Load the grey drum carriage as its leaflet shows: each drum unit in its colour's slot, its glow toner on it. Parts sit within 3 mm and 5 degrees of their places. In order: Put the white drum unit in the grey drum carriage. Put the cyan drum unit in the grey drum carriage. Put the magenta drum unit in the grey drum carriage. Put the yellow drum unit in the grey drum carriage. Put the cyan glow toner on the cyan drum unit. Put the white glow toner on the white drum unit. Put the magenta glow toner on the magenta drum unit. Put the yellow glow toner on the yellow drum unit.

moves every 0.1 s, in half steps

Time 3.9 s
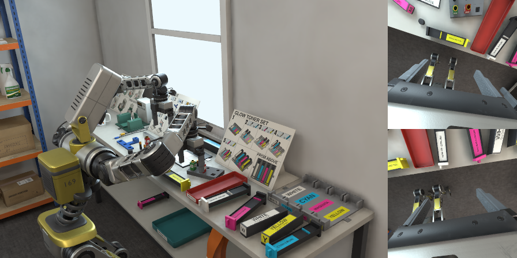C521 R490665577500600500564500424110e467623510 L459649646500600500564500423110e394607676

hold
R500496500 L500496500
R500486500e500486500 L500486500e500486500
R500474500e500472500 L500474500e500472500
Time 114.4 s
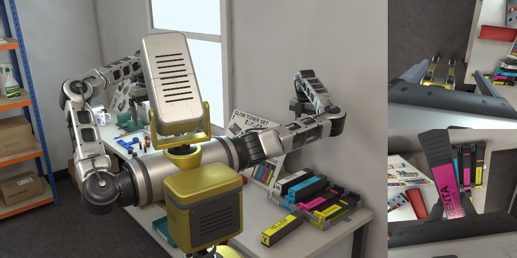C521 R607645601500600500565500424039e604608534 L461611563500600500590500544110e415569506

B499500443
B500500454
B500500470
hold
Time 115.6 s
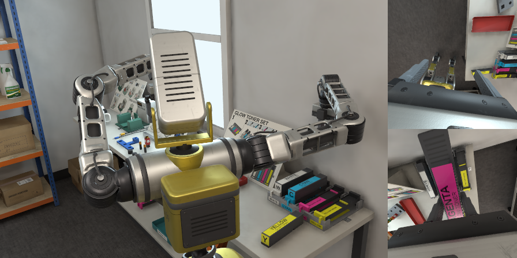C521 R621647587500600500556500417039e613608517 L472611566500600500594500533110e421569517

R497582499
R497602499500498500500
R497612499
R496616501
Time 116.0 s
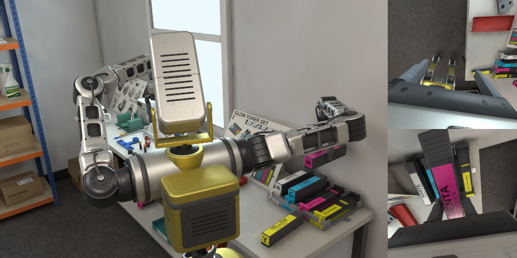C521 R620671587500600500557500418039e613607515 L472611566500600500594500533110e421569517

R496616501
R498612501500498500500
R497600499499498503500
R497586499498500505500
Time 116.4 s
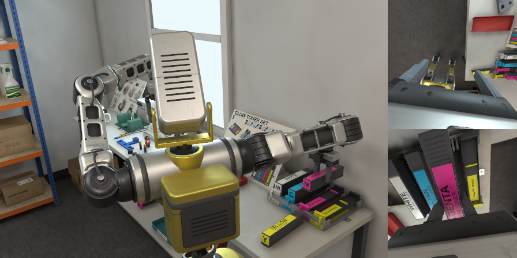C521 R620694587498600499557500418039e612612520 L472611566500600500594500533110e421569517

R499564498497500503500
R499544498497500503500
R499520498
hold
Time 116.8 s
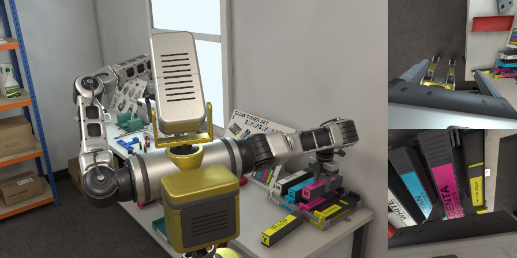C521 R619703587496600497557500418039e611616524 L472611566500600500594500533110e421569517

R500498500
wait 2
R500504500500498500500
R502512499
R502516499
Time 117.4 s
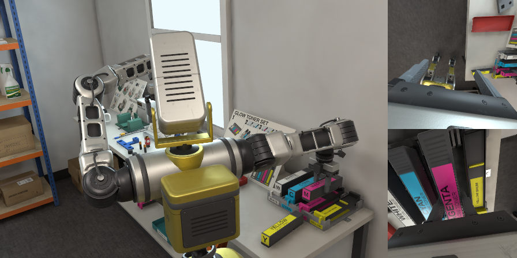C521 R619704587496600497558500419039e611617525 L472611566500600500594500533110e421569517

R502516499
R503512501
R503506503502500499500
R503508503501500497500
